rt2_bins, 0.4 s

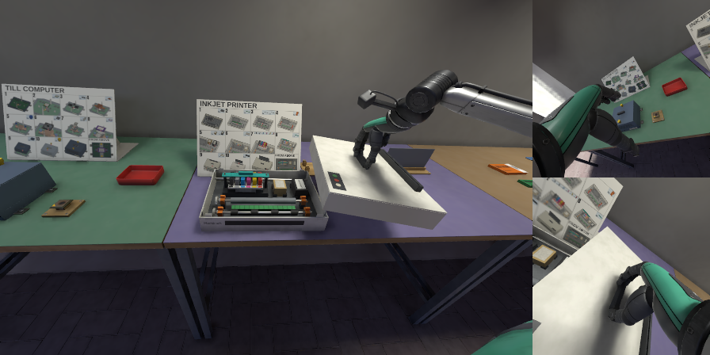R 530 -462 201, 1 1 -100, 92 -38 1, 53, tips 15 11 124, 24 75 125, 6 84 126, -10 43 56, -22 42 51. L 532 394 375, 34 1 -94, -94 -1 -34, 96, tips 15 12 123, 21 -106 124, 4 -106 125, -13 -107 122, -28 -104 102. Base. Camera 170 -31 439, 77 -30 -56, -32 -94 6

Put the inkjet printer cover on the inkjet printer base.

0 134 167 128 128 128 184 152 128 128 128 128 128 128 128 128 128 128 128 128 128 128 128 128 128 128 128 128 128 0 128 128 128 128 128 128 128 128 128 128 128 128 128 128 128 128 128 128
